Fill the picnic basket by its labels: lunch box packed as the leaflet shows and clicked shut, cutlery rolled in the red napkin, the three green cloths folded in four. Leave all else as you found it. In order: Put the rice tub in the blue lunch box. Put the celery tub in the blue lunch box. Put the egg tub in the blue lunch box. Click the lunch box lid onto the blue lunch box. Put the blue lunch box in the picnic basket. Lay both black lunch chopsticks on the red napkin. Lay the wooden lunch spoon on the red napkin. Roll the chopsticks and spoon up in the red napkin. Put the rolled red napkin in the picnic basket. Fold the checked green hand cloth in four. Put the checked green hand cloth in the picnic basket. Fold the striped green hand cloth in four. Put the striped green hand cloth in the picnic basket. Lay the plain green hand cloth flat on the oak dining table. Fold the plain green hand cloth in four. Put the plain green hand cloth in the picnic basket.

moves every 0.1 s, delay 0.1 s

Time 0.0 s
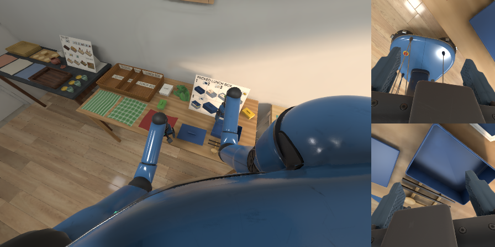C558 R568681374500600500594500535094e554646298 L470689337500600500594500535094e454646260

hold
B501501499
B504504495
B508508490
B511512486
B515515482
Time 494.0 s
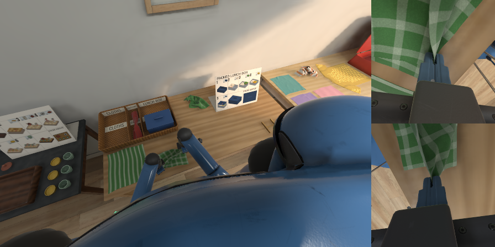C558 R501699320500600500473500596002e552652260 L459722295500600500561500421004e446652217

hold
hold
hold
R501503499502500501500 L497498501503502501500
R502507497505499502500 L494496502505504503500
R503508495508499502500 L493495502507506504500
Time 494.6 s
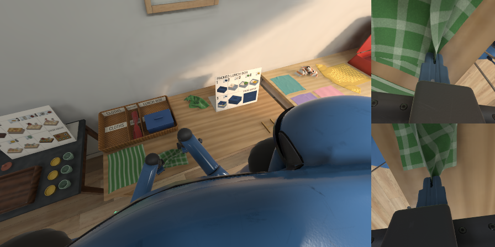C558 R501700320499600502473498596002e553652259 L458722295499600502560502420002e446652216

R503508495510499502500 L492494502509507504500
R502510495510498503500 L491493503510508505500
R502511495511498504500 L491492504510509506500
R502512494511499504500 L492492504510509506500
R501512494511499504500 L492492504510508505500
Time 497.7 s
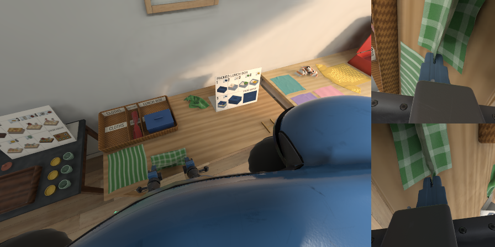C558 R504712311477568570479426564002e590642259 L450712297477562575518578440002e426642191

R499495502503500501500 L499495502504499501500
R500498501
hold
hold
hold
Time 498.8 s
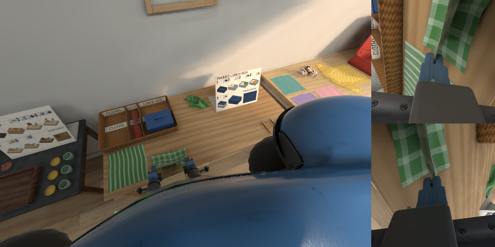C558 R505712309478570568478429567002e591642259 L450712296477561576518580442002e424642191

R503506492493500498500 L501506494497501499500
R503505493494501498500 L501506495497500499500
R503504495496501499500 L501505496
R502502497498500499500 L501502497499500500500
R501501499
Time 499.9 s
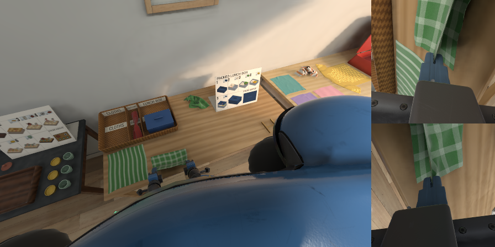C558 R506715306480577561476436573002e591642258 L451715294478564573519577439010e423642191

R500502500498500499519 L500503499500500500511
R501502501 L499502499
R503501501498500500500 L497501498
R507501502498500499500 L493501496497500499500
R509500503497500499500 L489501495495500499500
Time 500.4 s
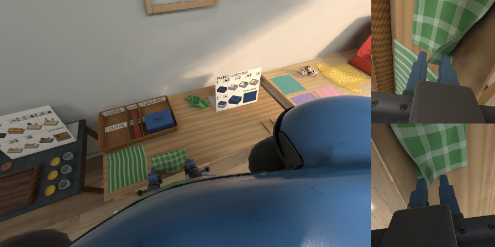C558 R508716306482579558476439576021e591641254 L449716292478566572519575437021e424641189

R512500503496499499500 L486500494494500498500
R514499504496499499500 L485500493494500498500
R513498504497499499500 L486499493494500498500
R511498505497499499500 L487497495494500498500
R508496506495500498500 L490495498493500498500
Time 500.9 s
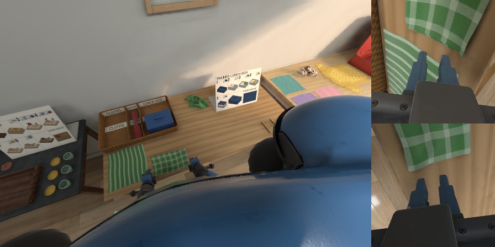C558 R514716308482583552473445579021e591639244 L442716289481574565522568430021e434639181

R505493506493500497504 L493493499491499498503
R504490507491499497500 L494490501489498497500
R503488508489499496506 L495489502487497495506
R503488508488499496500 L497488502486497495500
R503488508489498496500 L497488502486498496505
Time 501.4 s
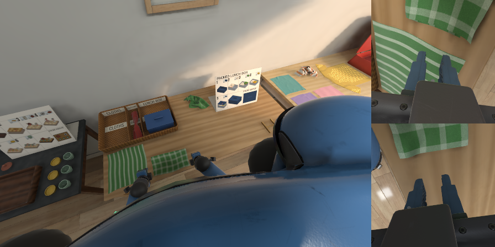C558 R517710313487593535469462587027e577642234 L439710289485588546529548417027e447642184

R503489507490498496500 L497488502488498496500
R502490506492499497500 L497490502490498496500
R501494504 L498494501494499498500
R500498501499500499500
hold
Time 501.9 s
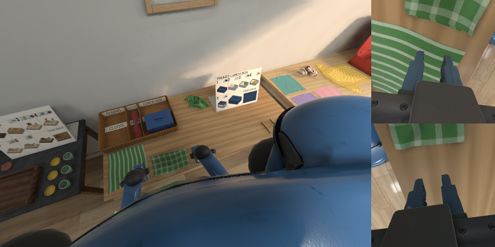C559 R517706315491597524466474590027e569645235 L437706290488594532533534412028e450645191

L500500499
hold
hold
R501498501499501500500 L506501504499493499500
R502497501499502501500 L512501507498486497500
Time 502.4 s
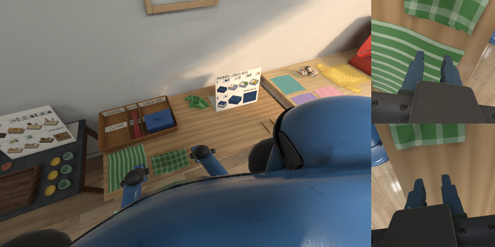C558 R518706315491597524466475591027e569645236 L438706290488594531537533413028e449646192

R502496502500503501500 L514501508498484496500
R502496502500503500500 L513502508498484496500
R502496502499504500500 L514502508497484496500
R503495502499504501500 L514501507497484496500
R503494503499504501500 L514501507498484496500
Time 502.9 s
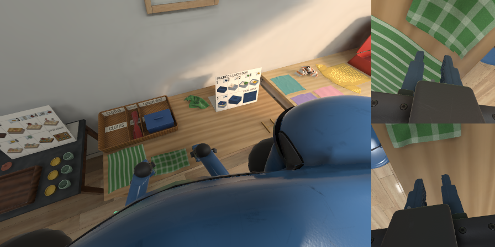C558 R519704316492597523472475593027e568645236 L445707294486596523562527426028e445649200

R503494503499504501500 L514501508498484496500
R503494503499505501500 L514501508498484496500
R503494503499505500500 L514501507498484496500
R504493503499505500500 L514502507497484496500
R504493504499505501500 L515501508497484496500
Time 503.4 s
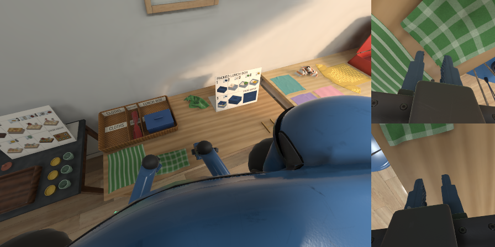C558 R521700318492597522482477595027e565646236 L454708299487598514585518451028e444651212

R504493504498506501500 L515501508498484496500
R504493503498506501500 L515501508498484496500
R503493503499505501500 L514501507498484496500
R503493503499505500500 L514501507498484496500
R504493503499506500500 L515501508498484496500
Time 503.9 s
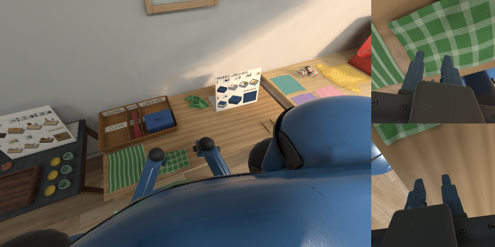C558 R523696320493598520492479597027e563647237 L462709303491599507597510480028e446652222

R504493504499506501500 L515501509498484496500
R504493504498505501500 L515501508498484495500
R504493503498505501500 L514501507498484496500
R503493503499505501500 L514502507498485496500
R503493503499505500500 L512504506498486496500
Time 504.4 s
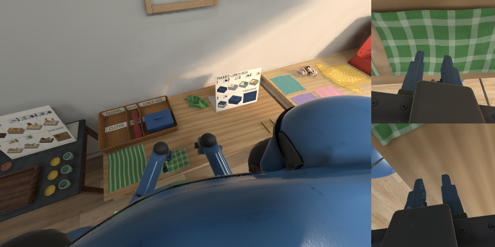C558 R525693321493598519503482598027e560648238 L470710308498600501599502510028e449652230

R503494503499505500500 L509507504499490497500
R503494503499505501500 L506510503500495499500
R503494502499504501500 L503513502500497500500
R503495502499504500500 L502516501500497500500
R502495502499504500500 L502517500500497500500
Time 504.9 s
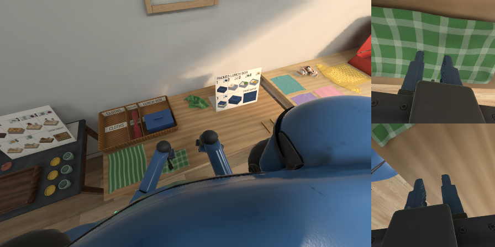C558 R526690323494598517511483598027e558648240 L473715309500600500598500522028e449652233

R502495502499503501500 L501517500500497500500
R502496502499503501500 L501516501500497500500
R501497501 L501513501
R501498501500501500500 L501507500500499500500
hold
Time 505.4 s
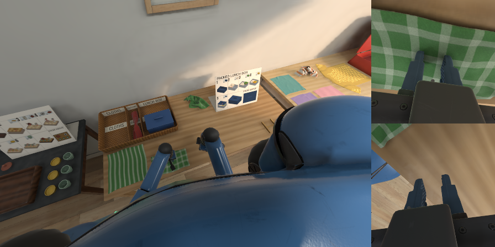C558 R527688324494598516516485598027e557649241 L474723310500600500596500526028e450652234

R500500500
hold
L500502499500500500490
L500502499500500500490
L500502499500500500490
L500502500500500500497
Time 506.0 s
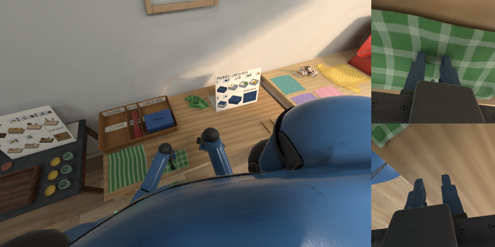C558 R527687324494598516517485597027e557649241 L474723310500600500596500527020e450652234

L500502499500500500497
hold
hold
L500502499499500500497
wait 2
L499502499500500500491
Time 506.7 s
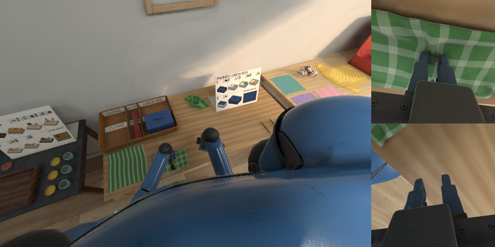C558 R527687324494598516517485597027e557649241 L474723310500600500596500527017e450652235

L499502499500500500491
hold
L499502500500500500497
hold
hold
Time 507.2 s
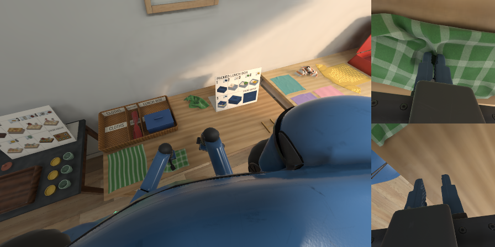C558 R527687324494598516517485597027e557649241 L474723310500600500596500527008e450652234

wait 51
L500498499
L500494499
L500490500500500500495
L500488500
L500487500
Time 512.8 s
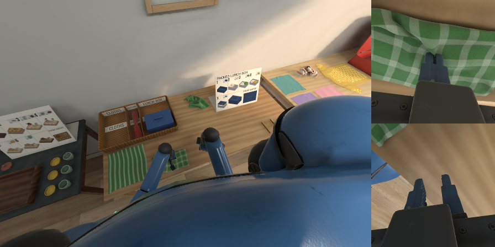C558 R527687324494598516517485597027e557649241 L474721309500600500596500527003e450652234

L500487500
L499489500
L499491500
L500495500
hold
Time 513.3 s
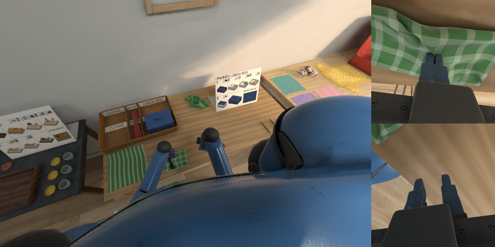C558 R527687324494598516517485597027e557649241 L474714310500600500596500527002e450652233

hold
hold
L500503500
L500506500
L500508501
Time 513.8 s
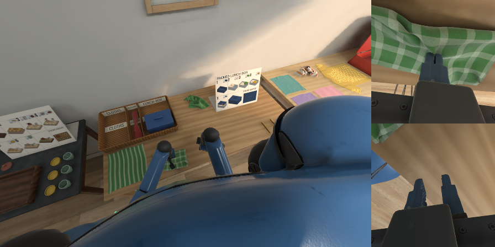C558 R527687324494598516517485597027e557649241 L474715310500600500596500527002e450652233

L499509501
L499508501
L500506501500500500516
L500503501
L500500501500500500534
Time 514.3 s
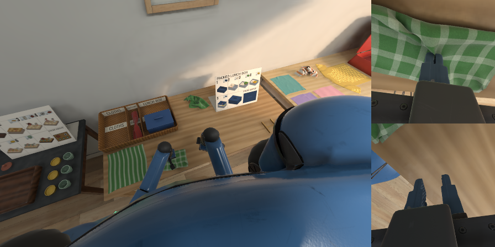C558 R527687324494598516517485597027e557649241 L474719310500600500596500527002e450652234

L499499501
L499499502500500500540
L500499502500500500529
L500499501500501500532
L499499501
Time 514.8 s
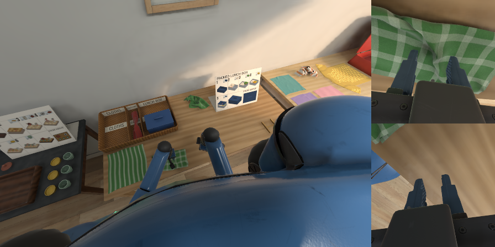C558 R527687324494598516517485597027e557649241 L474719311500600500596500527053e450652235

L499499502500500500500
L499501504
L499502506
L499501504
hold
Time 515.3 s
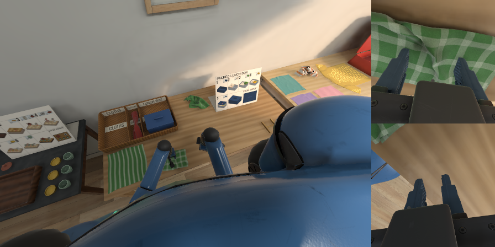C558 R527687324494598516517485597027e557649241 L473719313500600500596500527071e450652237

L500500500
hold
L500500500
L500503500
L500506500
L500507500
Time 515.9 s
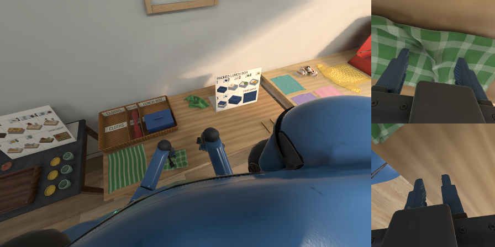C558 R527687324494598516517485597027e557649241 L473721313500600500596500527071e450652237

L500508500
L500508500
L500506500
L500504500
L500504500500500500491
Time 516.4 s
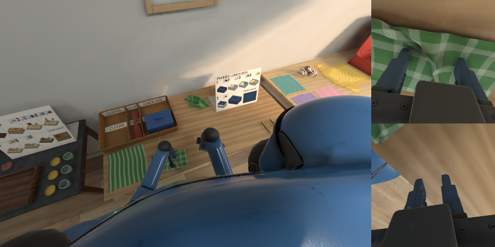C558 R527687324494598516517485597027e557649242 L473723314500600500596500527071e451652238

hold
hold
L500504499
L500504499500500500496
hold
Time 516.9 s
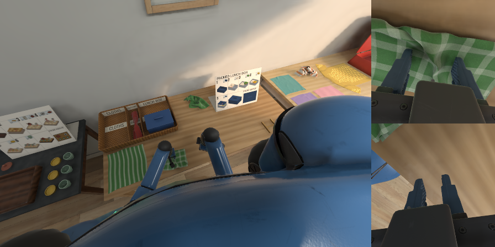C558 R527688324494598516517485597027e557649241 L473723314500600501596500527059e451652238

L499504499499500500493
hold
L500504499500500500494
hold
L499504498500500500494
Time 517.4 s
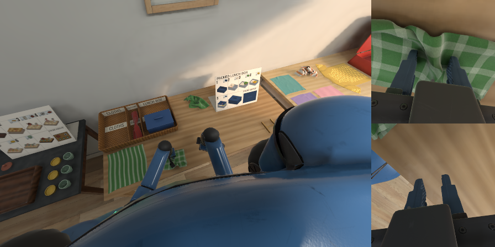C558 R527687324494598516517485597027e557649241 L473723314500600501596500527047e451652238

hold
L499504498499500500494
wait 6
L500504499500500500490
L500504499500500500490
L500504498499500500490
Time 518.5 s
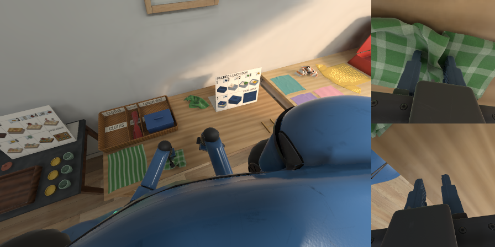C558 R527687324494598516517485597027e557649241 L473723314500600501596500527036e451652238

hold
hold
L499504499500500500503
L499504498500500500494
hold
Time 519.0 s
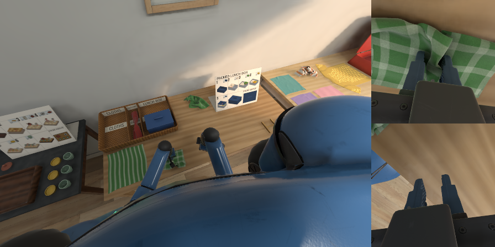C558 R527687324494598516517485597027e556649241 L473723314500600500596500527026e451652238

hold
L499504499499500500490
L499504499499500500490
L499504498500500500503
L499504499500500500493
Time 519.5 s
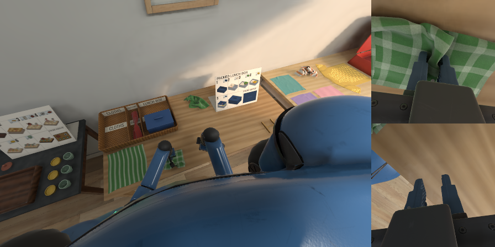C558 R527687324494598516517485597027e557649241 L473723314500600500596500527021e451652238

L500504499499500500490
L500504498499500500490
L499504498500500500490
hold
hold
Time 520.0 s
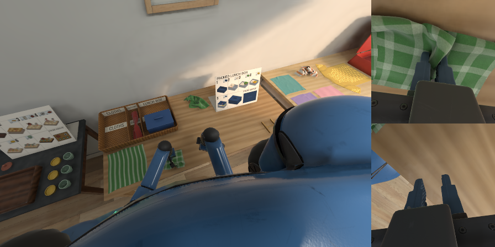C558 R527687324494598516517485597027e557649241 L473723314500600501596500527014e451652238

L499504499499500500493
L499504499499500500493
L499504498500500500493
hold
hold
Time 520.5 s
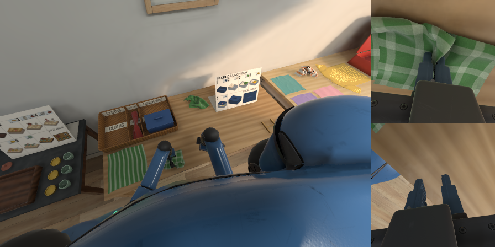C558 R527687324494598516517485597027e557649241 L473723314501600501596499527007e450652238

hold
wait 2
L500500500500500500505
hold
L500500500500500500497
L500500500
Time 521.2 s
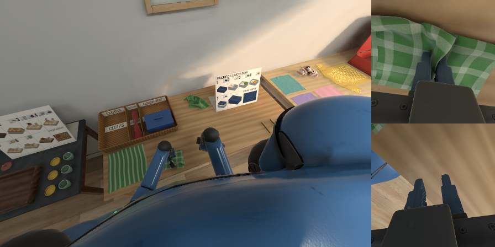C558 R527687324494598516517485597027e557649241 L473723313501600501596499527012e451652237

hold
L500500500500500500504
hold
hold
hold
L500492500500500500490
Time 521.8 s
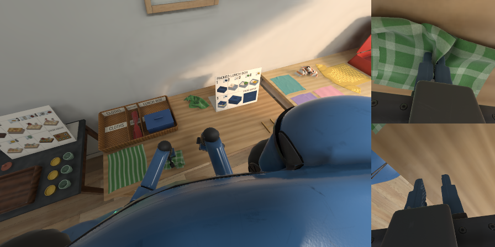C558 R527687324494598516517485597027e557649241 L473723314501600501596499527007e451652237

L500484500
L500481500
L500481499
L500481499
L500482500
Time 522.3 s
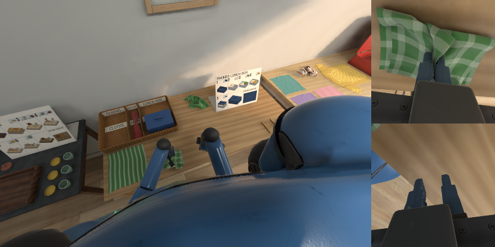C558 R527687324494598516517485597027e557649241 L473713313501600501596499527007e450652236

L499482500
L499482501
L500483501501500501500
L500483501503500502500
L499482502506500502500
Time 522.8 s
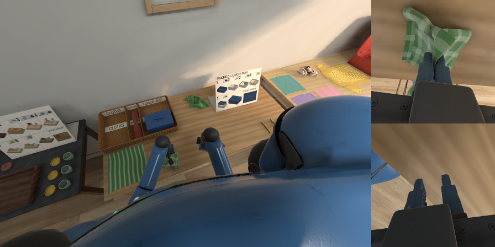C558 R527687324494598516517485597027e557649241 L473703314499600503596500527007e450652236

L499480503507500502500
L499479503508500502500
L498478503508500502500
L499479503508500502500
L499480504507500502500
